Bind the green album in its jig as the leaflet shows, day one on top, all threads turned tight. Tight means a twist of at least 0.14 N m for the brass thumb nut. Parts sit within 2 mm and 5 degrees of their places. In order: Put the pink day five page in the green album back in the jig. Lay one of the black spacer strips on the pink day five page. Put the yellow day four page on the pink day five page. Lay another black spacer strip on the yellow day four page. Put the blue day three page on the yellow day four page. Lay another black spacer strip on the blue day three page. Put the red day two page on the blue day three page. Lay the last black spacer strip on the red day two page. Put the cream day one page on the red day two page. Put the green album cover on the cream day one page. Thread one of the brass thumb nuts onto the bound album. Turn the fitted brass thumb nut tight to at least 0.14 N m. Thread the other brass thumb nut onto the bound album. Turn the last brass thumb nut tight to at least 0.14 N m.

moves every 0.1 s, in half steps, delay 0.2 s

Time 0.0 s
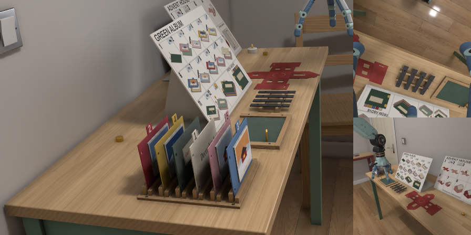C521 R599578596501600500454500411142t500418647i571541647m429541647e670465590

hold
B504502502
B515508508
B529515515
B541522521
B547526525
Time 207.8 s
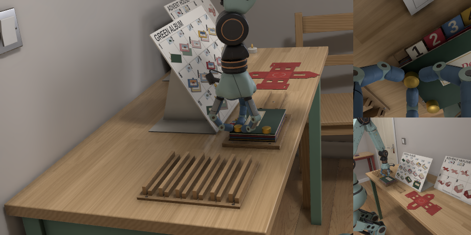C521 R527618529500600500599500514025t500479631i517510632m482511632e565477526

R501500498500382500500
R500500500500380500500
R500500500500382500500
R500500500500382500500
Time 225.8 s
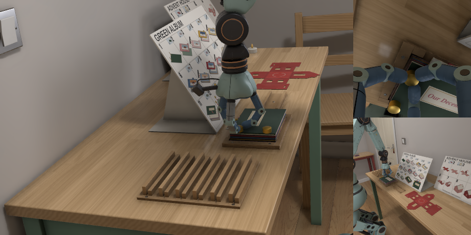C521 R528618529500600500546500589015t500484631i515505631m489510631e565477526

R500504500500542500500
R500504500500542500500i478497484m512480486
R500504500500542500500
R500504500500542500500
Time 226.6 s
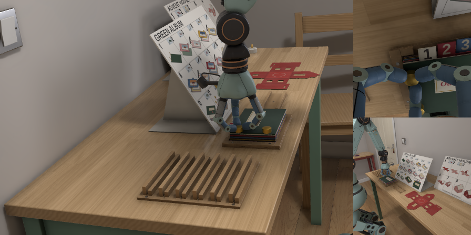C521 R528618529500600500589500546015t500483631i514505631m490512631e565477526

R500506500500540500500t500514490i479499486m510476484
R499506497500526500500
Ri481498487m510476483
hold
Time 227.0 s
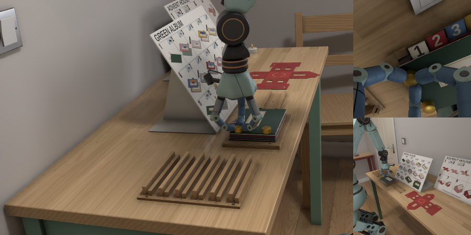C521 R528618529500600500598500518015t500483632i512506630m489511632e566477526

hold
Rt500508496i491498495m509489492
Rt500501500i500499500m501500500
Rt500498500i502501500m498501500
R500506500t500495500i503502500m496502500
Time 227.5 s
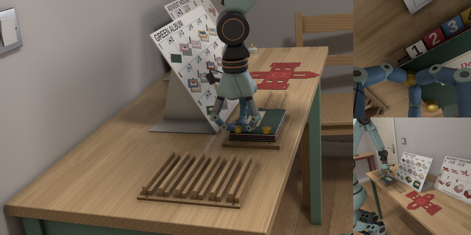C521 R528618529500600500599500514015t500483632i511507630m489511632e565477526

Ri503502500
R500502500500500500500m497501500
Ri502501501m497501500
Ri503501502m497499501
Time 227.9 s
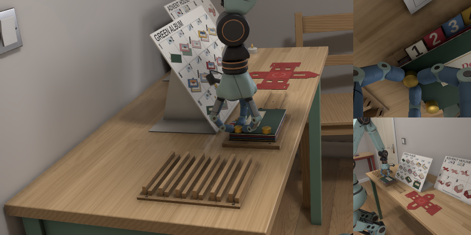C521 R528619529500600500599500514021t500480632i514509630m487513632e565477526

Rt500500501i503501502m497498501
Rm497498501
Ri502501501
hold
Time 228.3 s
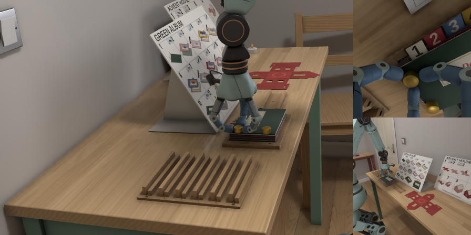C521 R528619529500600500599500513026t500478632i517510632m483512632e565477526

hold
R500500500500454500500
R500498500500410500500
R500498500502394501500
R500498500502392501500t500506500i496498500m504497500
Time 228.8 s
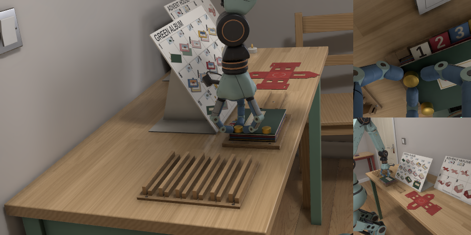C521 R528619529500600500596500527028t500478633i519511632m481511633e565477526

R500498500501392498500
R500498500501398498500i496497500m504497500
R500498500500428500500t500499500i496497500m504498500
R500500500500466500500t500502498i496498498m504498497
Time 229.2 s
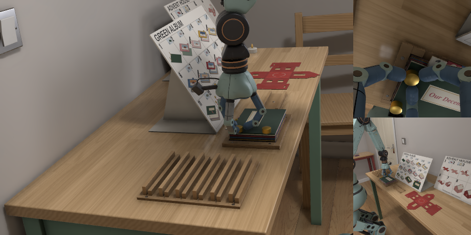C521 R527618529500600500539500592020t500482633i516509632m484509633e565477525

R500502500500504500500t500508494i489494492m512494491
R500502500500530500500t500513491i484490486m517491485
R500502500500540500500t500509494i488493490m513493490
R500504500500540500500t500508495i487493490m512493491
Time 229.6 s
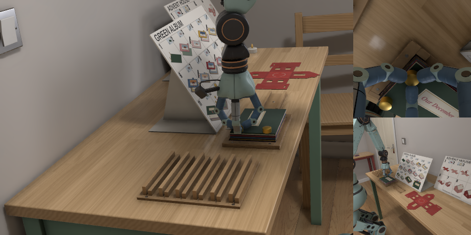C521 R528618529500600500519500598016t500484631i514508632m486508632e565477525

R500504500500540500500t500509495i485494489m512491491
R500504500500540500500t500510494i483494487m513489489
R500504500500542500500t500512493i480493485m514487487
R500504500500540500500t500512492i479494484m515486486
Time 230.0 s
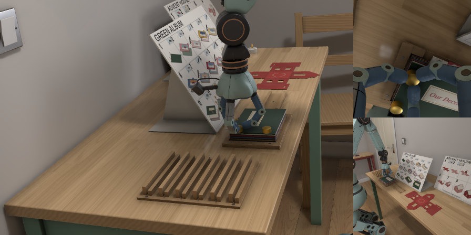C521 R528618529500600500547500588015t500484631i515506632m488510631e565477525

R499504502498540499500m514484486
R499504502498540499500i478496484m513483486
R500504500500542500500
R500504500500542500500i477498485
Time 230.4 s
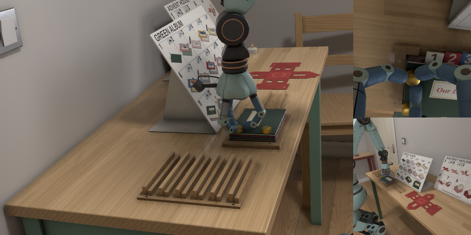C521 R528618529500600500570500571016t500484631i516504631m490512631e565477525

R502504501500542500500m512481486
R502504501500542500500i476501484
R503504499500540500500i476502485m511479486
R503502499500538500500
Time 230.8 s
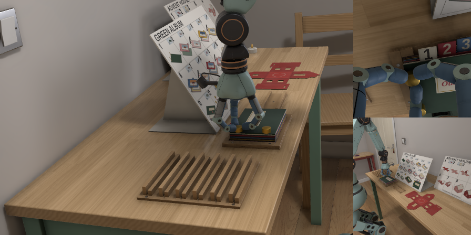C521 R527618529500600500590500544016t500485631i516501631m490513631e565477526

R503502499500526500500i475505485m510477486
hold
R503504499i475506484m509476485
hold
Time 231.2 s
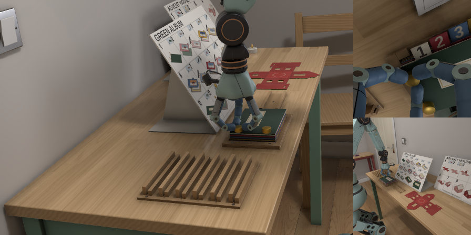C521 R527618529500600500597500525016t500485630i516500631m491514631e565477526

Rt500509495i480504488m509481489
Rt500503498i494500497m504494497
Rt500499500i501500500m499500500
Rt500497500i503502500m497502500
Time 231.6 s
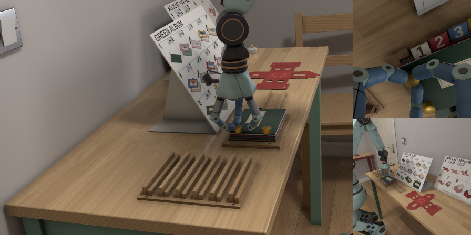C521 R527618529500600500597500524016t500485630i516500631m490514631e565477526

Rt500495500i504503500m495502500
hold
hold
Rt500499501i501504501m497499501
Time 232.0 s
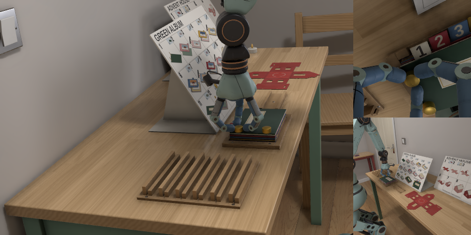C521 R528619529500600500597500524022t500481630i519502631m488515631e565477526

Ri500506501m496497501
Rt500499502i499506501
Ri499505501m497497501
hold
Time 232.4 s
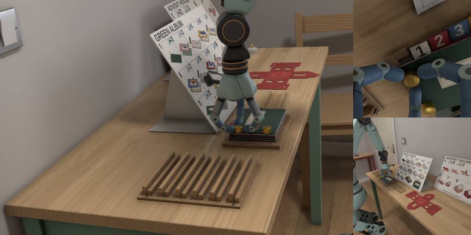C521 R528619529500600500597500523026t500479631i520507632m484513631e565477526

hold
R500486500t500498500i502502500m497501500
R501470503
R508460514m498501500
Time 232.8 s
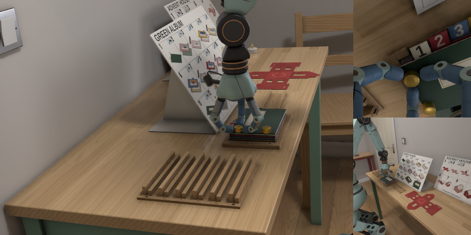C521 R528618529500600500597500523027t500478632i519510632m482511632e565477526

R514456529
R526456551
R534456569
R538458579
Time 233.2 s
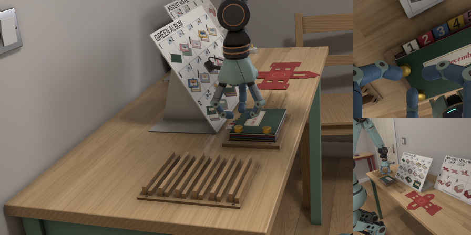C521 R530609533500600500597500524031t500477632i521512632m479512632e573473526

R543460583
R542460585
R542458585
R542458585
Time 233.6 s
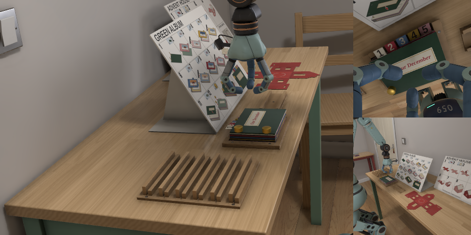C521 R538600550499600499597501523031t500477632i521512632m479512632e584468528

R541460582
R535466571
R528474556
R516486532
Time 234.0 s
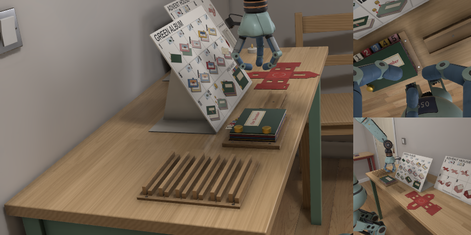C521 R547591568499600499597501523031t500477632i521512632m479512632e592465529

R505494510
hold
hold
hold
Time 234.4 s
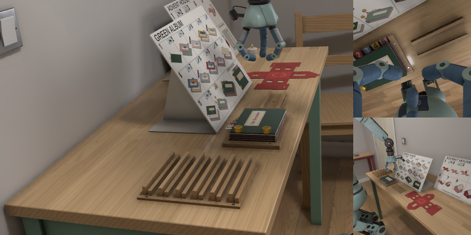C521 R550588574499600500597501523031t500477632i521512632m479512632e594465529

hold
hold
hold
hold
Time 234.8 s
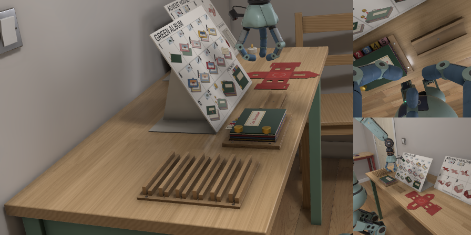C521 R550588574500600500597500523031t500477632i521512632m479512632e594465529

hold
hold
hold
hold
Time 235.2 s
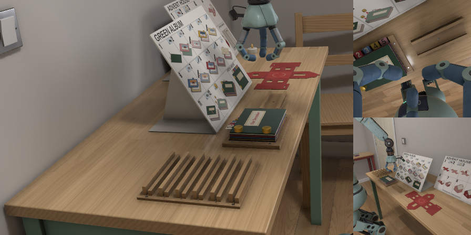C521 R550588574500600500597500523031t500477632i521512632m479512632e594465529

done
